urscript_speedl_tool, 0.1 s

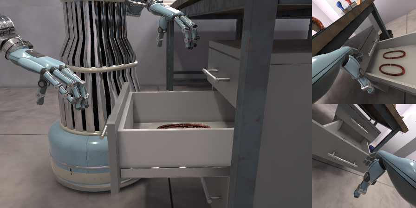R -252 198 668, 0 100 -1, 96 -1 -28, 108, tips 16 23 126, 25 155 127, 7 155 127, -11 156 122, -28 156 103. L 61 70 930, 0 100 0, -72 0 69, 108, tips 16 -23 126, 25 -155 127, 6 -155 127, -11 -156 122, -28 -156 103. Camera 347, 0 30 96, 100 1 0

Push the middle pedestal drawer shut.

speedl(in_tool([0.104, -0.051, 0.212, 0.02, 0.04, -0.57]), a=5) # right
rq_move(0) # right
set_thumb([0.000, 0.000, 0.000]) # right
set_index([0.000, 0.000, 0.000]) # right
set_middle([0.000, 0.000, 0.000]) # right
set_ring([0.000, 0.000, 0.000]) # right
set_little([0.000, 0.000, 0.000]) # right
speedl(in_tool([0.001, 0.000, 0.000, 0.00, 0.00, 0.00]), a=5) # left
rq_move(0) # left
set_thumb([0.000, 0.000, 0.000]) # left
set_index([0.000, 0.000, 0.000]) # left
set_middle([0.000, 0.000, 0.000]) # left
set_ring([0.000, 0.000, 0.000]) # left
set_little([0.000, 0.000, 0.000]) # left
